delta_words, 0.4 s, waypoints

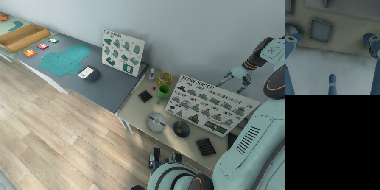R 560 495 394, 0 100 -1, -66 1 75, 128, tips 0 -72 146, 62 36 147, -62 36 146. Base. Camera 1462, 0 85 53, 100 0 0

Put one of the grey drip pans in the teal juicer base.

R right 55 down 155 near 12 ccw 12 open 1t500499500i500500500m500500500
